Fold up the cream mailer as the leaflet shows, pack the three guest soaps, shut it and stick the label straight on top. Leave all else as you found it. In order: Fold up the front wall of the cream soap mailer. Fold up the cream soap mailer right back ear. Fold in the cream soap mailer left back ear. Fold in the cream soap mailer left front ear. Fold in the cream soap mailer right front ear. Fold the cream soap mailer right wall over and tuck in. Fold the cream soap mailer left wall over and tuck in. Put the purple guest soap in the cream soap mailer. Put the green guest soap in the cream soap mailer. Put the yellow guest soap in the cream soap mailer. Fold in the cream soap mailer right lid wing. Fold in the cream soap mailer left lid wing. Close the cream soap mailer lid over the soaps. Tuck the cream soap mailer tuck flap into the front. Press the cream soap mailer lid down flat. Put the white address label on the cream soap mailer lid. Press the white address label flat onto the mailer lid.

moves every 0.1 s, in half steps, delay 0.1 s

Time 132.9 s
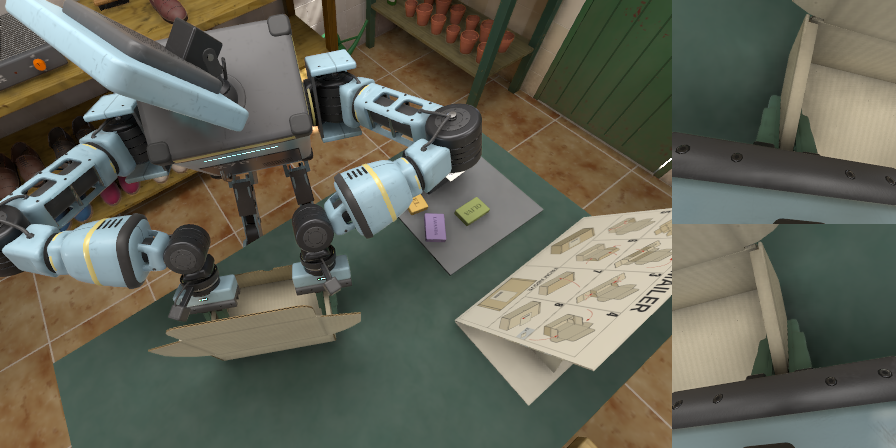C560 R427681292508587452401500485009e347618318 L484679300508587451401501484010e546618362

hold
R504514497498500500510 L499512496498502500510
R504510497500500500521 L499508496498500500521
R504506497 L499502496498500500500
R502498498498502500500 L500496498
R499484508 L499480508
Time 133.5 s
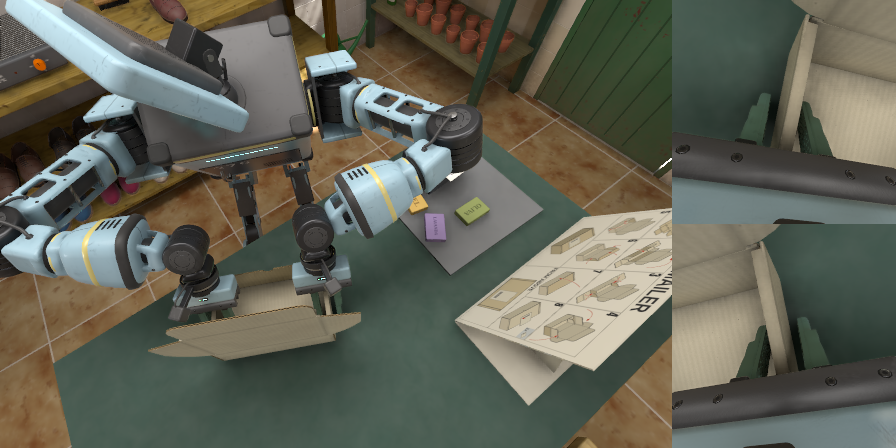C560 R427681292508588453401500484030e347618318 L484679300508587452401500484031e546618362

R497464521 L499462520
R496448527 L496448527
R496444527500500500500 L496444527500500500500
R495444525 L496446527
R489448522 L502448528502500500540
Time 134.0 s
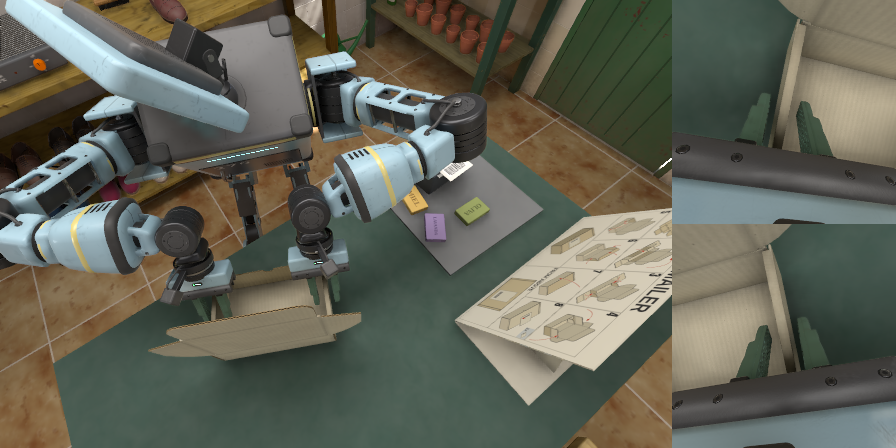C560 R426669297508587452401500485030e345611320 L483667306508587451401500484031e547611367

R457456510504500501500 L535458535506504499540e530482544
R423466495508500503500 L571472543510508501534e557512565
R407470485510500503500 L586484551512510500500e571538575
R415474486510500501500 L588496554514510500500e563540578
R446482491 L586506555514510500500e556532585
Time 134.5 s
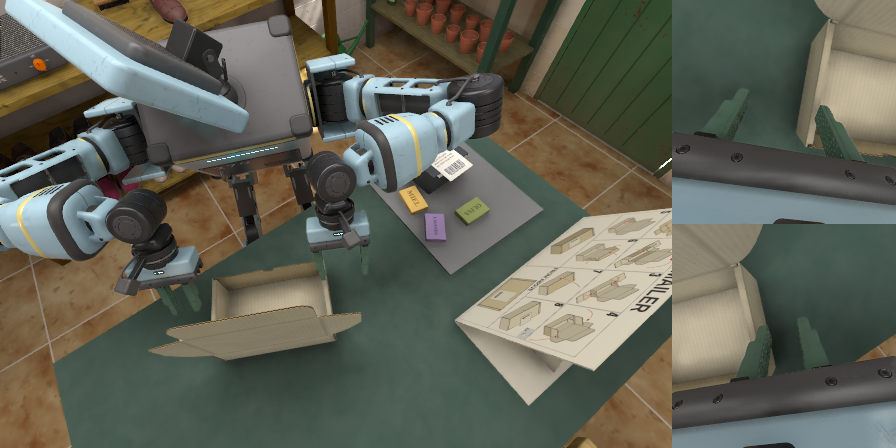C560 R410658297507590457401500485030e327611329 L497659317505590457400501490075e561615384

L587510557512508500500
L587512559512508500500
L587512557512508500500
L585512557512510500500
L585512559514510500500
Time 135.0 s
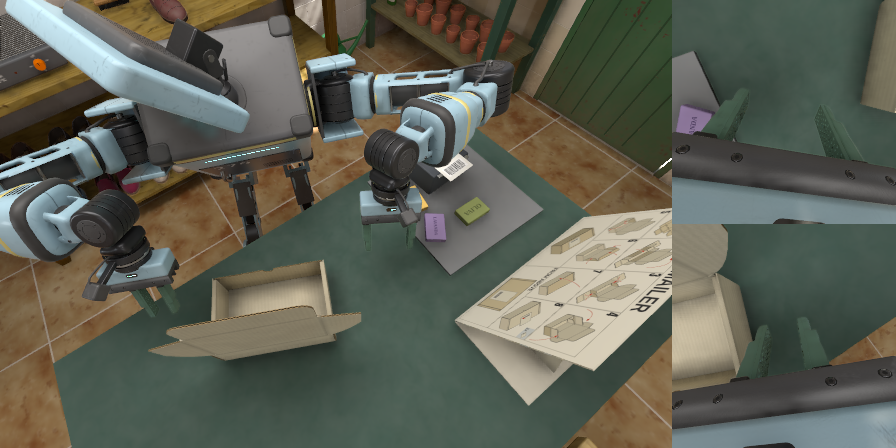C560 R406657297507591459401501485030e325611330 L521661333501595467400501499075e572626408

L585514561514508500500
L585514561512508500500
L583516561512510500500
L577514558512508498500
L545508536508504499500
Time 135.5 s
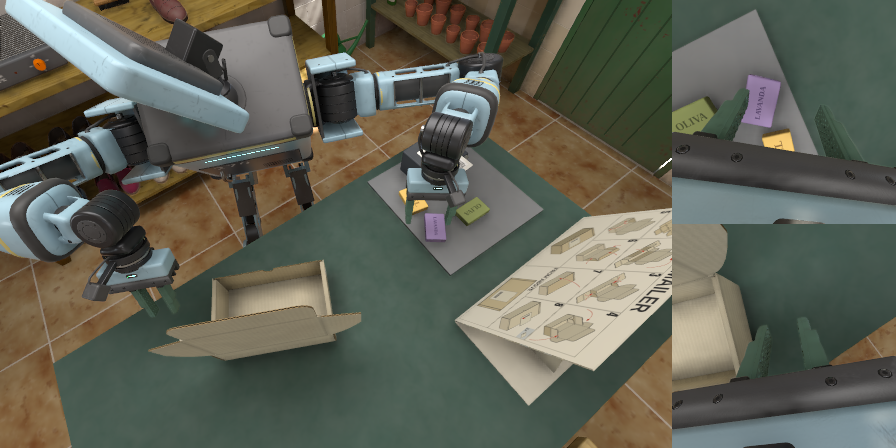C560 R406657297507591459401500485030e325611330 L544665349498598479400500508075e574636429

L516502512
hold
hold
L500502500
hold
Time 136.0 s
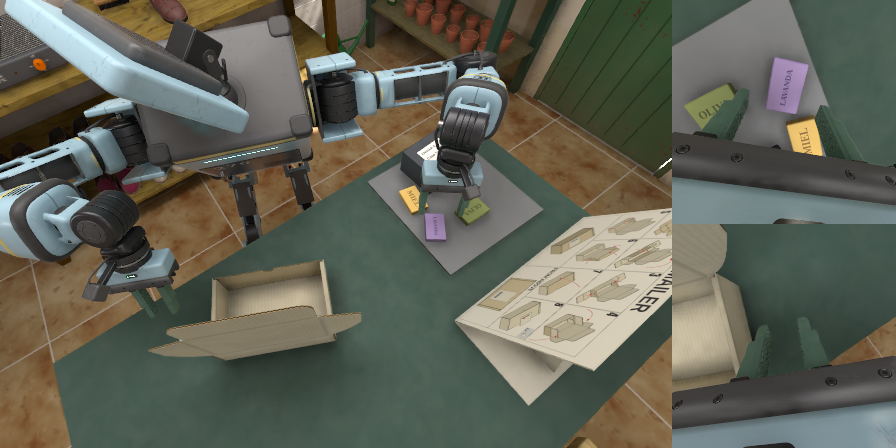C560 R405657297507591459401500485030e325611330 L548665352498598481400500509075e574637431

R498500502
R498498502
R498498502
hold
hold
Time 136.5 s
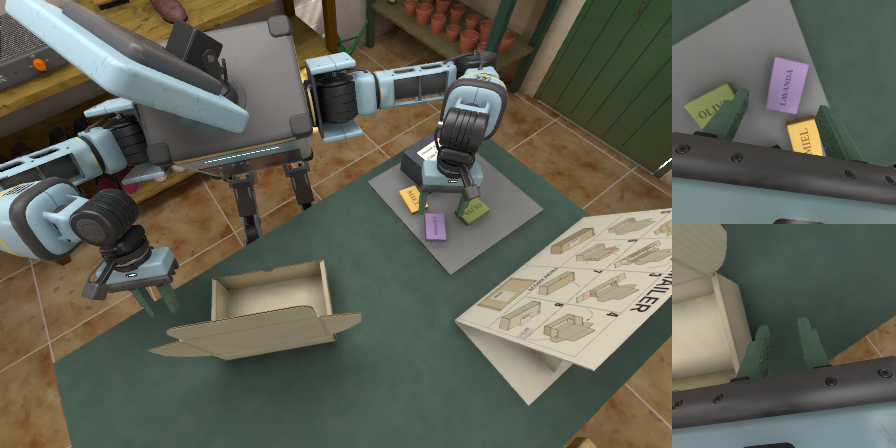C560 R405657297507591459401500485030e325611330 L548666352498598481400500509075e574637431

L497536494500498500500
L495572491500496500500
L495572491500496500500
L497552492
L499528496
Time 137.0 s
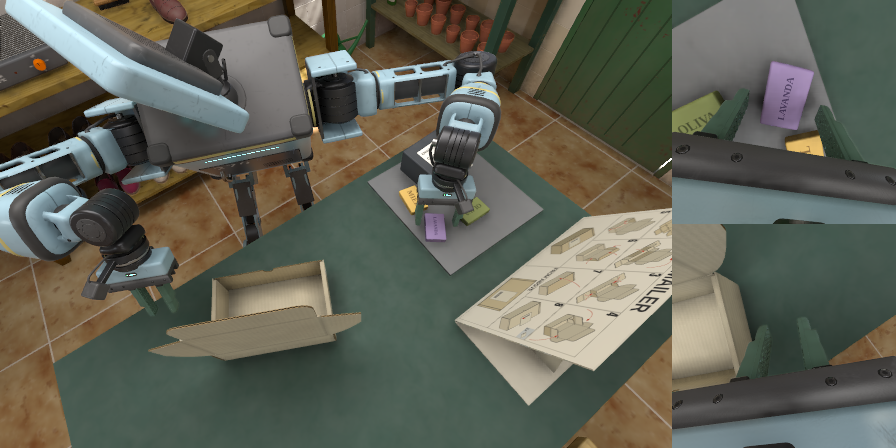C560 R405657297507591459401500485030e325611330 L547678351499598481400500507075e574639432

hold
hold
L500504500500500500497
hold
L500504500500500500497
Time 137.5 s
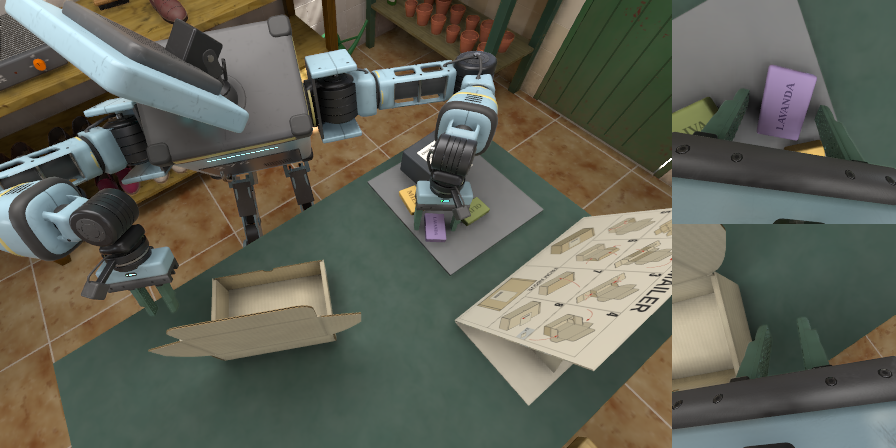C560 R405657297507591459401500485030e325611330 L547680350499598481400500507072e574639432

hold
L502504500500500500497
hold
L502504500500500500497
hold
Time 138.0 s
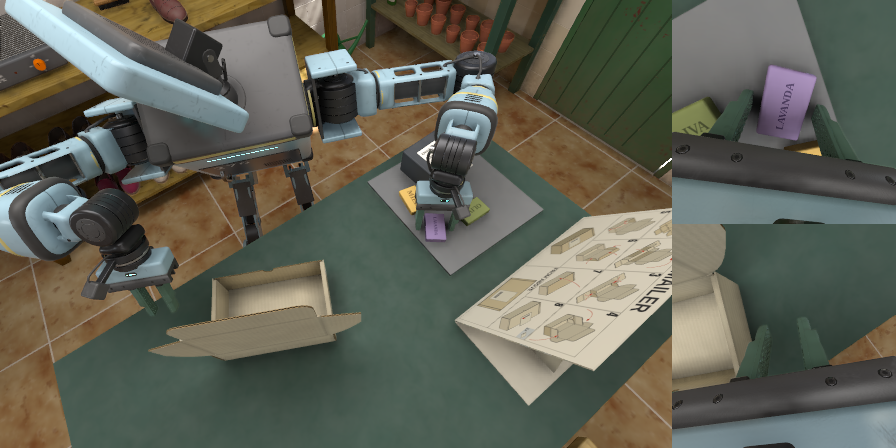C560 R405657297507591459401500485030e325611330 L547680350499598481400500507067e574639432

L500504500502500500497
hold
L500504500500500500497
hold
L502504500500500500497
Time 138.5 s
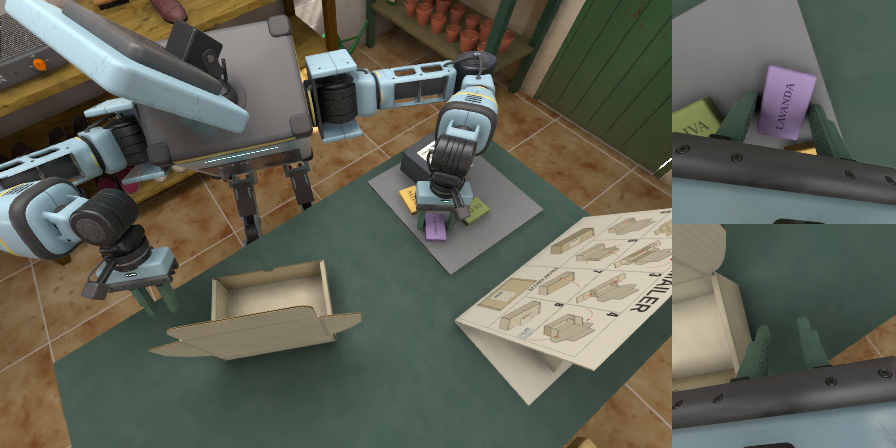C560 R405657297507591459401500485030e325611330 L547680350499598481400500507059e574639432

hold
L502504500500500500497
hold
L500504500500500500497
hold
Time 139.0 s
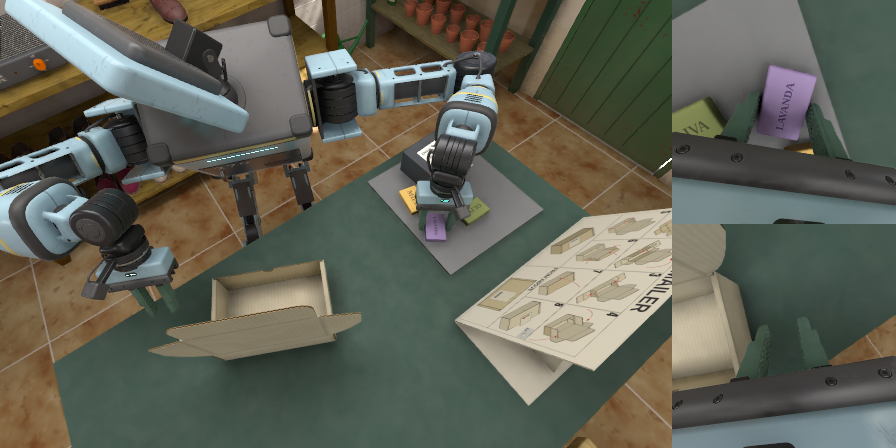C560 R405657297507591459401500485030e325611330 L547680350499598481400500507051e574639432

L500504500500500500497
hold
L500504500500500500497
hold
L500504500500500500497
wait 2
L502488502
